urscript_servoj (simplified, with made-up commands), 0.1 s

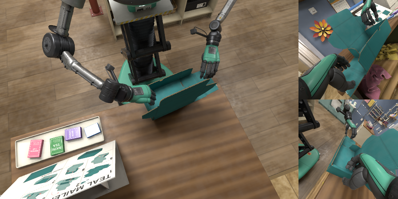R joints 30 40 -30 103 81 -82 -56, 424 -131 898, -1 4 -100, 0 100 4, 30, tips 15 24 124, 20 69 126, 4 69 125, -12 70 122, -27 72 109. L joints -11 80 -39 127 -60 -23 116, 362 204 835, 41 -23 -88, -78 42 -47, 46, tips 15 -16 124, 21 -77 125, 4 -78 125, -13 -78 121, -27 -80 109. Torso joints 305. Base. Camera 700 -198 1598, -35 12 -93, 32 95 1
right: servoj([0.5258, 0.7001, -0.5289, 1.7920, 1.4155, -1.4310, -0.9734])
right: rq_move(176)
right: set_thumb([0.015, 0.024, 0.124])
right: set_index([0.020, 0.069, 0.126])
right: set_middle([0.004, 0.069, 0.125])
right: set_ring([-0.012, 0.070, 0.122])
right: set_little([-0.027, 0.072, 0.109])
left: servoj([-0.1865, 1.3996, -0.6844, 2.2089, -1.0515, -0.3961, 2.0291])
left: rq_move(132)
left: set_thumb([0.015, -0.016, 0.124])
left: set_index([0.021, -0.077, 0.125])
left: set_middle([0.004, -0.078, 0.125])
left: set_ring([-0.013, -0.078, 0.121])
left: set_little([-0.027, -0.080, 0.109])
set_torso([0.305])
set_base([0.000, 0.000, 0.0000])

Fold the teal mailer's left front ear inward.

right: servoj([0.4984, 0.7086, -0.5110, 1.7750, 1.4396, -1.4140, -1.0152])
right: rq_move(175)
right: set_middle([0.004, 0.070, 0.125])
left: servoj([-0.2332, 1.3639, -0.7551, 2.2441, -1.0875, -0.6062, 2.0268])
left: set_thumb([0.015, -0.016, 0.125])
left: set_middle([0.004, -0.077, 0.125])
left: set_ring([-0.013, -0.079, 0.121])
left: set_little([-0.028, -0.080, 0.109])
set_base([0.000, 0.000, 0.0001])
